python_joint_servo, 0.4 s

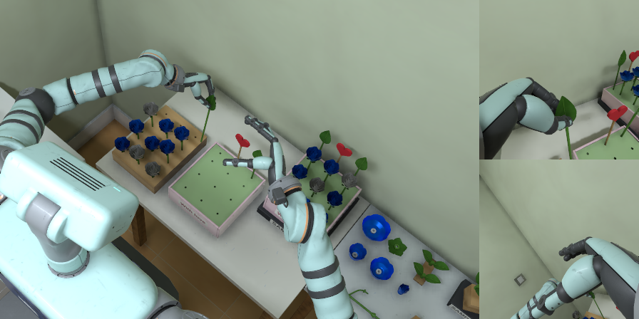R joints 42 59 -14 130 -99 40 -109, 371 -66 591, -24 96 -10, 96 26 12, 81, tips 13 -10 103, 18 89 104, 3 90 105. L joints 41 44 -32 86 80 -57 58, 579 162 269, 0 -62 -79, -100 0 0, 0, tips 13 -31 105, 17 -44 106, 3 -43 106. Torso joints 380. Base. Camera -125 -348 1537, 43 23 -87, 63 -77 10
right.servo_j([0.734, 1.030, -0.251, 2.275, -1.723, 0.691, -1.908])
right.gripper.move(0.081)
right.move_thumb(0.013, -0.010, 0.103)
right.move_index(0.018, 0.089, 0.104)
right.move_middle(0.003, 0.090, 0.105)
left.servo_j([0.718, 0.768, -0.567, 1.507, 1.393, -0.992, 1.018])
left.gripper.move(0.000)
left.move_thumb(0.013, -0.031, 0.105)
left.move_index(0.017, -0.044, 0.106)
left.move_middle(0.003, -0.043, 0.106)
torso.move(0.380)
base.move(0.000, 0.000, 0.000)

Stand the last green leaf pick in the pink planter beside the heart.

right.servo_j([0.735, 1.031, -0.251, 2.276, -1.724, 0.691, -1.906])
left.servo_j([0.759, 0.670, -0.620, 1.510, 1.253, -1.001, 1.149])
left.move_thumb(0.013, -0.034, 0.104)
left.move_index(0.018, -0.042, 0.105)
left.move_middle(0.004, -0.041, 0.105)
